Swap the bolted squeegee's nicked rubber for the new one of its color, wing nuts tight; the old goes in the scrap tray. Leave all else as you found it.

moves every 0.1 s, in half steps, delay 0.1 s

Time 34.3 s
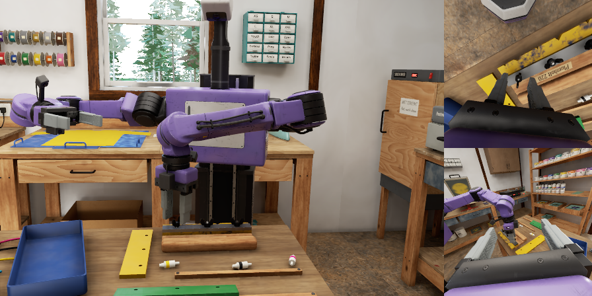C512 R413537496587507451452495413094e363541606 L471594481500600500585500447029e551527503

L501500501500404500500
L501500501501376499500
L501500501501362499500
L500500500500358500500e503522497
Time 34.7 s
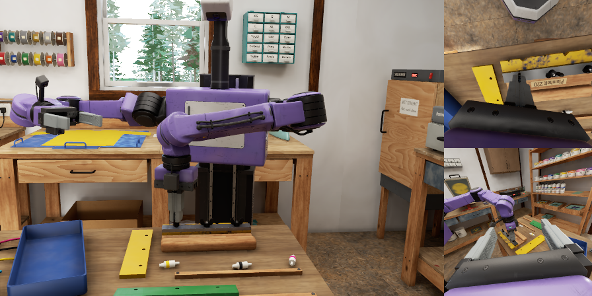C512 R413537496587507451452495413094e363541606 L471594481500600500599500487003e551528503

L500500500500356500500
L500500500500356500500
L500500500500356500500
L500500500500356500500
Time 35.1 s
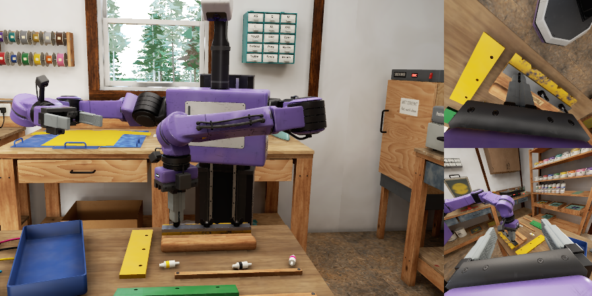C512 R414537496587507451452495413094e363541606 L471594481500600500578500562003e552531502

L500500500500356500500
L500500500500356500500e504526498
L500500500500356500500
L500500500500356500500
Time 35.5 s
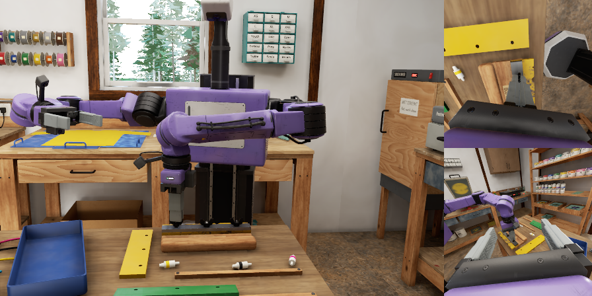C512 R414537496587507451452495413094e363541606 L471594481500600500509500600003e552534502

L500500500500358500500
L500500500500358500500
L500496500500364500500
L500484500500402500500
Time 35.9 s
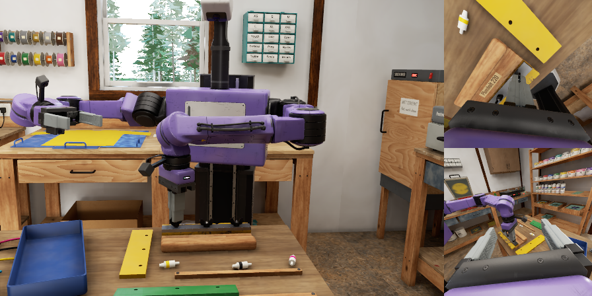C512 R413537496587507451452495413094e363541606 L471594481500600500435500576003e552538502

L500472497499450499500
L497468489499506499500
L494474480500546500500
L492486470500584500500e484484502
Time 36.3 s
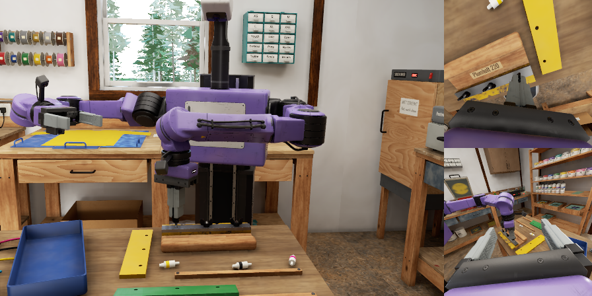C512 R414537496587507451452495413094e363541606 L471591480500600500411500545003e552538502

L490494461499608501500
L492506459499618501500
L493514463499616501500
L495522476500596500500
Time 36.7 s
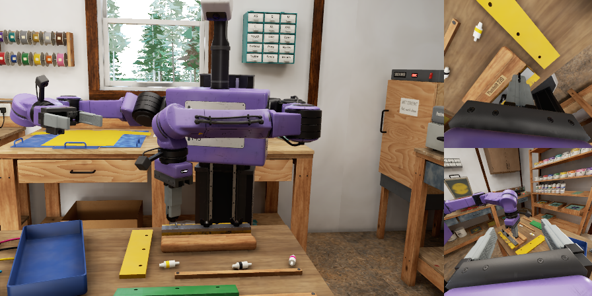C512 R413537496587507451452495413094e363541606 L469589475500600500446500584003e549535502

L498526487500572500500
L498524496500542500500
L500518500
L500510500500508500500
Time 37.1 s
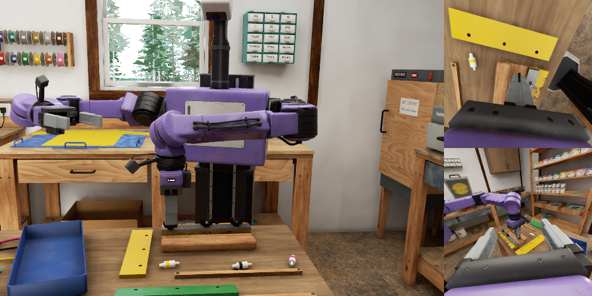C512 R413537496587507451452495413094e363541606 L469593472500600500488500599003e547535502

hold
hold
hold
L500508500500498500500
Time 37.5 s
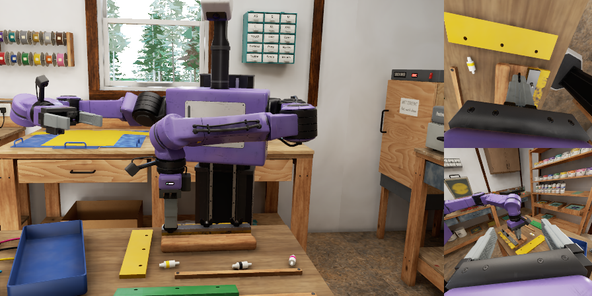C512 R413537496587507451452495413094e363541606 L469594472500600500492500600003e547535502

L500516500500494500500
L500524500
L500524500
L500518500
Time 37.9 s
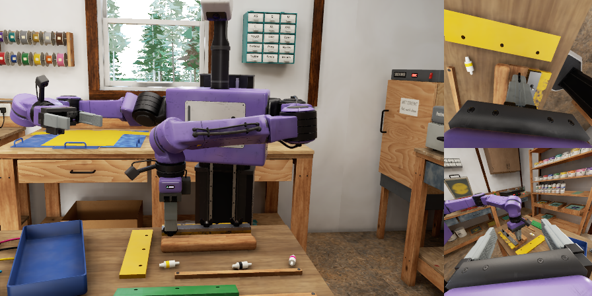C512 R413537496587507451452495413094e363541606 L468597472500600500490500599003e547537502

hold
hold
hold
hold
L500500500500500500515
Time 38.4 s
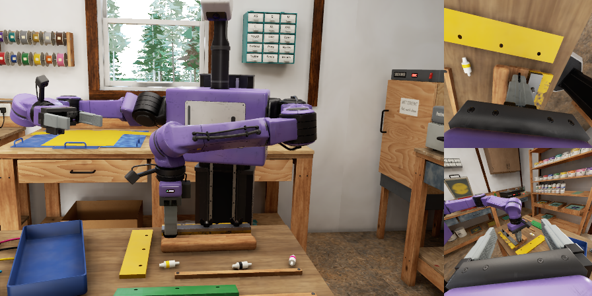C512 R413537496587507451452495413094e363541606 L468599472500600500489500599003e547538502

hold
hold
hold
L501486501
L501464501
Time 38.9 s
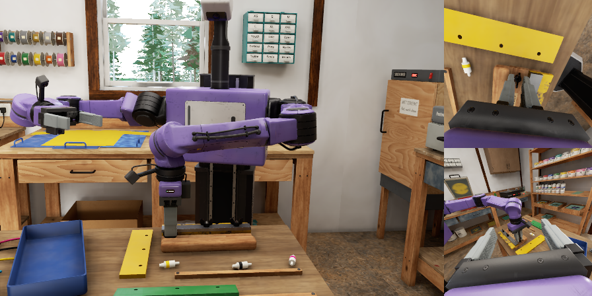C512 R413537496587507451452495413094e363541606 L468599472500600500489500599018e546538502

L514448508500500500526
L536448520
L565454534
L593460550
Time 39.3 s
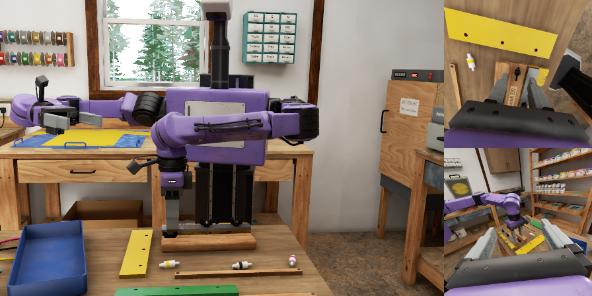C512 R413537496587507451452495413094e363541606 L470592473500600500489500599044e549534502

L600464554
L589472549
L563482535
L534494519
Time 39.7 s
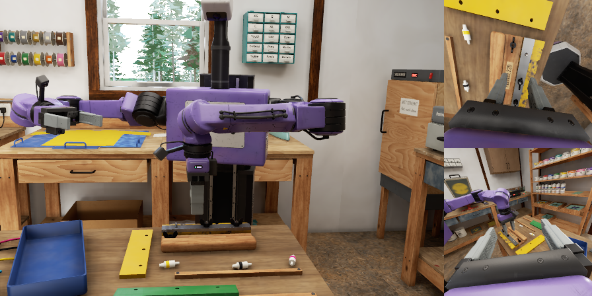C512 R414537496587507451452495413094e363541606 L485586480500600499489500599044e566531503

L514504508
hold
hold
L501502501500500500500
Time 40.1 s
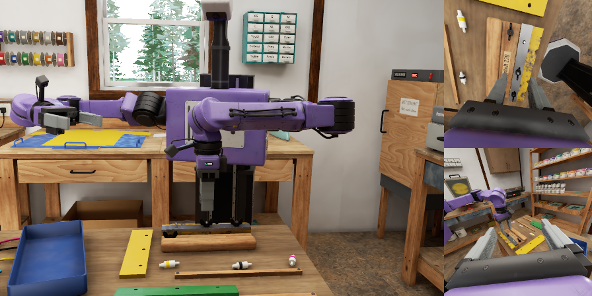C512 R413537496587507451452495413094e363541606 L489586483500600500489500599044e571530504

hold
hold
hold
L503518500
L503536500500498500500
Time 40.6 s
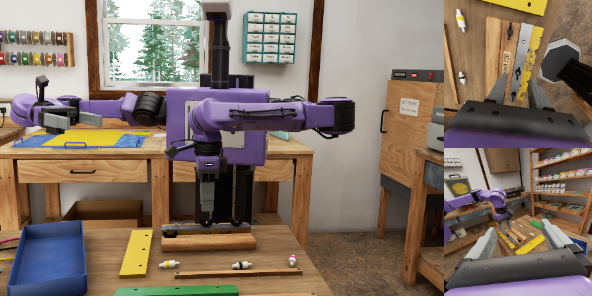C512 R413537496587507451452495413094e363541606 L489586483500600500489500599044e571530504

L503548500e500532497
L501546501
L501534501500498500500
L500520500
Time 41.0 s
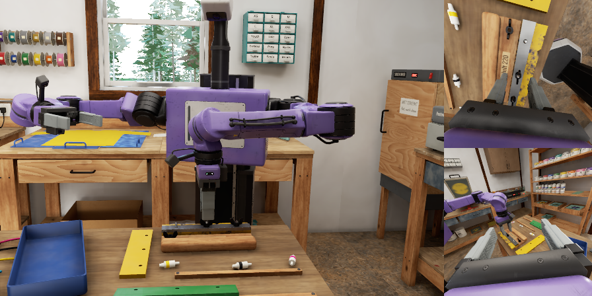C512 R414537496587507451452495413094e363541606 L490592483500600500488500599044e571534503

L500510500
L500504500500500500460
L500502500500500500460
L500500500500500500467
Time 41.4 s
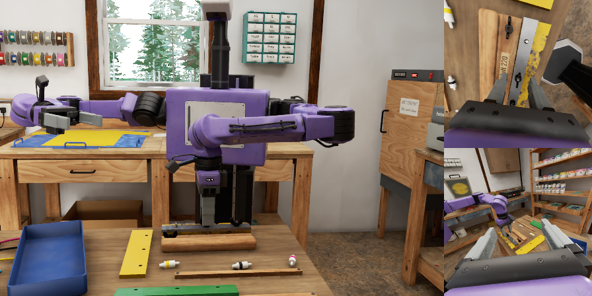C512 R413537496587507451452495413094e363541606 L490595483500600500488500599033e571536503

hold
L500500500
L500506500
L500512500
L500516500500492500500
L500520500500482500500
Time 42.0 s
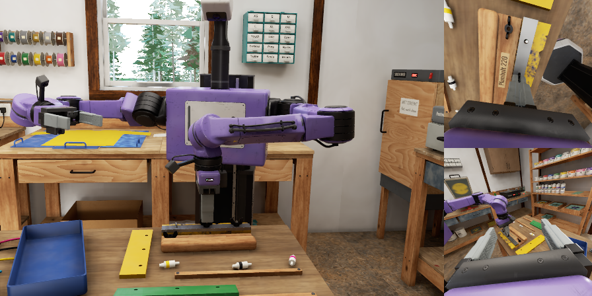C512 R414537496587507451452495413094e363541606 L490595483500600500488500599003e571536503

L500520500500462500500
L500520500501444501500
L500518500501422501500
L500516500501404501500
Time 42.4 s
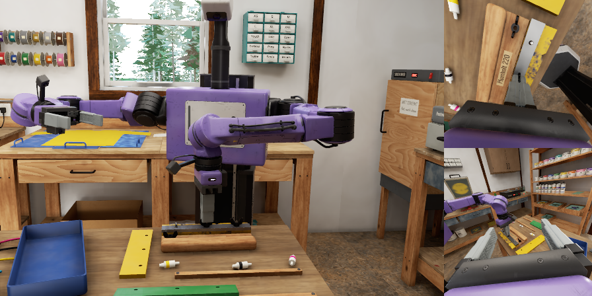C512 R414537496587507451452495413094e363541606 L490595483500600499472501596003e571537503

L500510500501396501500
L501504499500402500500
Re501500501 L501504499500428500500e501522501
hold
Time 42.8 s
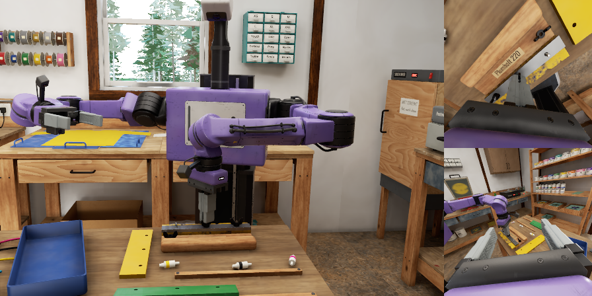C512 R414537496587507451452495413094e363541606 L490595483500600500427500568003e571539503

hold
hold
hold
hold
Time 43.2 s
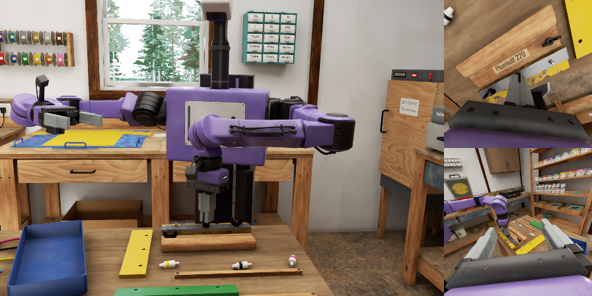C512 R413537496587507451452495413094e363541606 L489595483500600500416500555003e571541503

L501502499500456500500
L501502499500412500500
L501504499500376500500
L501504499500362500500
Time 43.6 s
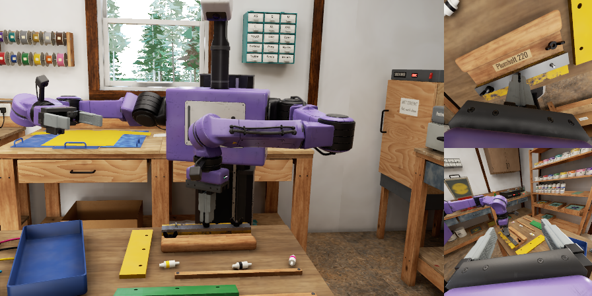C512 R413537496587507451452495413094e363541606 L489595483500600500408500539003e571542503

L501504499500358500500
L501504499500356500500e494540503
L501504499500356500500
L503504500500356500500
